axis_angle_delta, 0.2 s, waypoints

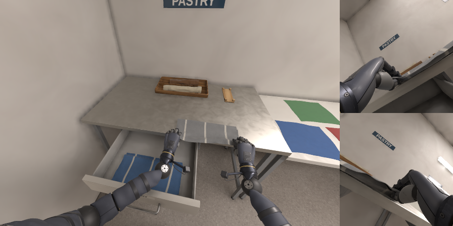R 627 -236 889, 89 4 -45, 45 2 89, 0, tips 15 36 126, 22 51 126, 3 51 127, -13 48 122, -27 49 110. L 623 64 882, 88 -10 -46, -46 5 -89, 0, tips 14 -39 125, 22 -51 126, 5 -52 126, -12 -47 122, -27 -48 109. Base. Head 11 40. Camera 134 17 1450, 75 15 -64, 20 -98 0

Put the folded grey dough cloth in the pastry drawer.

right position: 0.3 0.0 0.8; rotation: -0.03 1.00 0.00 3.0; gripper: 0.1; thumb: 0.3 3.4 -1.6; index: -0.3 -2.0 -0.9; middle: 0.2 -1.1 -0.6; ring: 0.0 -0.1 -0.1; little: 0.0 0.1 0.0
left position: 0.3 0.0 0.8; rotation: 0.18 0.97 0.18 2.7; thumb: 0.5 -3.2 -1.5; index: -0.3 2.0 -0.9; middle: 0.0 0.9 -0.4; ring: 0.0 0.0 0.0; little: 0.0 0.0 0.0
base: 0.0 0.0 0.0
head: -0.1 0.0
